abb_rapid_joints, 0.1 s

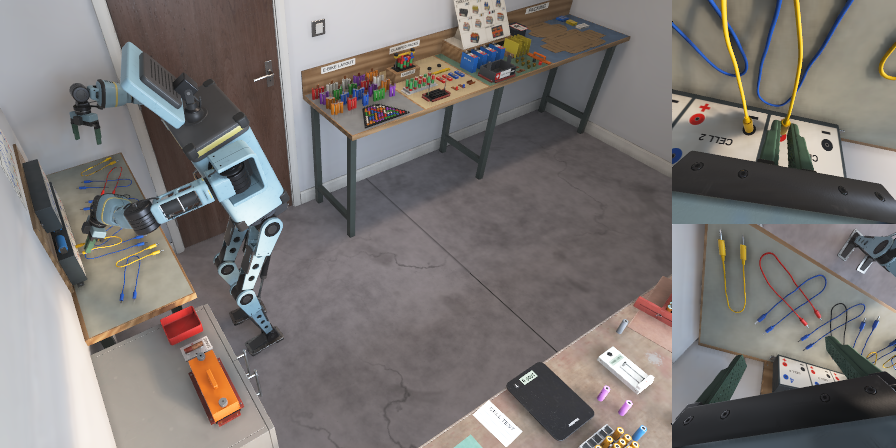R joints 36 78 1 91 87 -98 -36, 421 -571 233, 20 16 -97, -62 78 0, 110. L joints 97 -3 -107 71 48 -67 90, 579 -68 58, 58 0 -82, 0 100 0, 11. Torso joints 475. Base. Camera 435 1616 1432, -37 -63 -68, -85 52 -2
T_ROB_R: MoveAbsJ [36.0,77.5,0.7,90.7,86.7,-98.0,-35.6], vmax, fine, tool0;
T_ROB_R: g_MoveTo 110.0;
T_ROB_L: MoveAbsJ [96.8,-2.6,-106.6,71.3,47.6,-67.0,89.9], vmax, fine, tool0;
T_ROB_L: g_MoveTo 11.5;
Set_torso [475.0];
Set_base [0.0,0.0,0.0];

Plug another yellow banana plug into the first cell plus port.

T_ROB_R: MoveAbsJ [36.0,77.5,0.6,90.7,86.7,-98.0,-35.5], vmax, fine, tool0;
T_ROB_L: MoveAbsJ [96.6,-2.9,-106.4,70.2,47.7,-66.5,89.2], vmax, fine, tool0;
T_ROB_L: g_MoveTo 0.3;
Set_base [0.2,-0.1,0.0];
